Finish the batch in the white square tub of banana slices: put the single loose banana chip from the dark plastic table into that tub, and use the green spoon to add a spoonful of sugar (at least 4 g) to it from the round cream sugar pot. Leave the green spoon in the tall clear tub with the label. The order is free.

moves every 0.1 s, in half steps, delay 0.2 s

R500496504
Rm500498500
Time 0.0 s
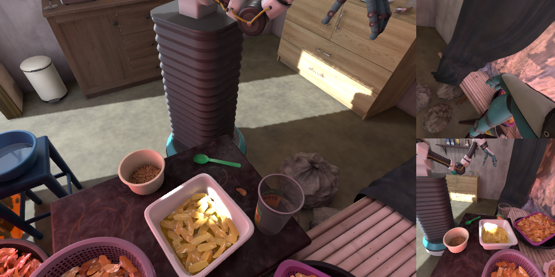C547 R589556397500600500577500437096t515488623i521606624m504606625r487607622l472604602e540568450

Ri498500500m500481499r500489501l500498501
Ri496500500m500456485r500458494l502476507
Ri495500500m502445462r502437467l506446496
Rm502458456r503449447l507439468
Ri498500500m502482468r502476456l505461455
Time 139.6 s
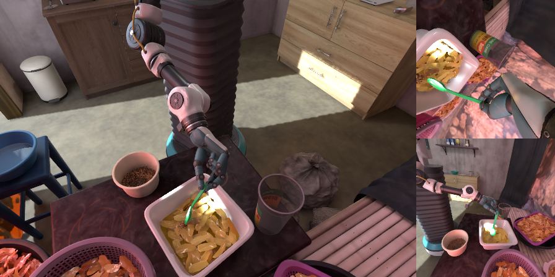C547 R500620324479532408593534491000t514538624i523550625m505549625r490543556l478542551e452579439

Rm499487493
Rm496485490
hold
Rm499489493
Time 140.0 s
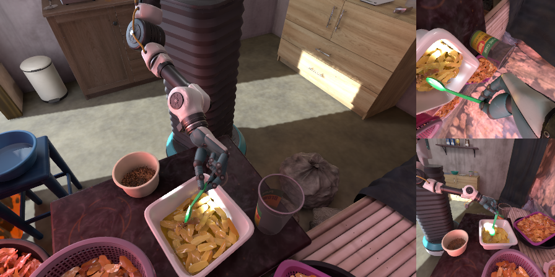C547 R500620324479532408593534491000t515538624i523549625m506550625r490543556l478542551e452579439

hold
Rm498487492
Rm496485491
hold
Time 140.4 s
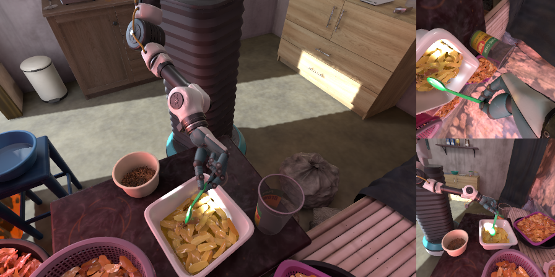C547 R500620324479532408593534491000t515538624i523549625m508549625r490543556l478542551e452579439

Rm499488493
hold
hold
Rm501491495
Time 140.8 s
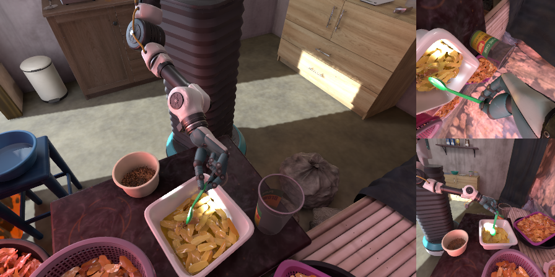C547 R500620324479532408593534491000t514538624i523549625m505549625r490543556l478542551e452579439

hold
Rt503524489m500490494
Rm497485491
hold
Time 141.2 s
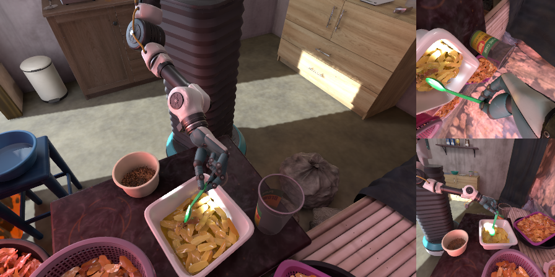C547 R500620324479532408593534491000t515538624i523549625m508550625r490543556l478542551e452579439

Rm500489494
Rm499489493
hold
Rt503524490m498487492
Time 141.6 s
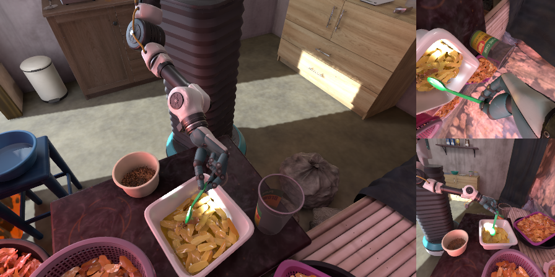C547 R500620324479532408593534491000t514538624i523550625m506549625r490543556l478542551e452579439

hold
hold
Rm497486492
hold
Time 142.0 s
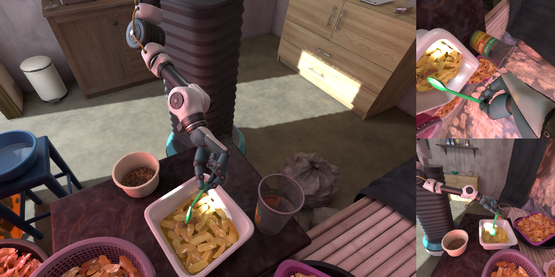C547 R500620324479532408593534491000t515538624i523549625m508549625r490543556l478542551e452579439

hold
hold
Rm498488492
hold
